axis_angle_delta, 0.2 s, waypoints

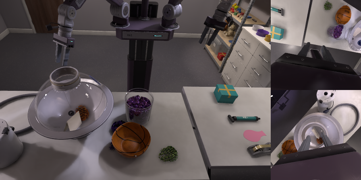R 529 -494 531, 34 -23 -91, -59 -81 -1, 46. L 357 356 584, 8 -23 -97, 4 -97 23, 50. Camera 1341 -133 1072, -74 5 -68, 3 100 4

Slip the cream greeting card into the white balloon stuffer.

right position: -3.9 2.8 1.1; rotation: 0.65 0.76 0.01 0.8; gripper: 6.2
left position: -0.1 0.1 0.0; rotation: -0.41 -0.91 0.12 0.1
